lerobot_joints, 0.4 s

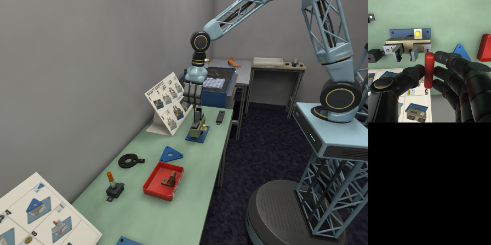R joints 25 24 34 104 -13 52 -64, 701 29 1116, 7 5 -100, 20 98 7, 12, tips 0 -19 176, 30 16 177, 0 16 177, -30 16 177. Torso joints 530. Camera 573 858 1511, 19 -82 -53, -98 -20 -4
{"j1.pos": 25.3, "j2.pos": 24.1, "j3.pos": 33.9, "j4.pos": 104.0, "j5.pos": -13.5, "j6.pos": 51.8, "j7.pos": -64.4, "grip.pos": 8, "thumb_x.pos": 0.0, "thumb_y.pos": -19.2, "thumb_z.pos": 175.9, "index_x.pos": 30.3, "index_y.pos": 15.7, "index_z.pos": 177.3, "middle_x.pos": 0.0, "middle_y.pos": 16.1, "middle_z.pos": 177.2, "ring_x.pos": -30.3, "ring_y.pos": 16.1, "ring_z.pos": 177.5, "t1.pos": 529.6}

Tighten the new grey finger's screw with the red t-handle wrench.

{"j1.pos": 16.3, "j2.pos": 22.2, "j3.pos": 24.5, "j4.pos": 104.8, "j5.pos": -13.5, "j6.pos": 50.4, "j7.pos": -24.7, "grip.pos": 0, "thumb_x.pos": 0.0, "thumb_y.pos": 3.0, "thumb_z.pos": 165.9, "index_x.pos": 30.3, "index_y.pos": 2.4, "index_z.pos": 172.0, "middle_x.pos": 0.0, "middle_y.pos": 7.1, "middle_z.pos": 174.2, "ring_x.pos": -30.3, "ring_y.pos": 2.6, "ring_z.pos": 172.0, "t1.pos": 530.9}
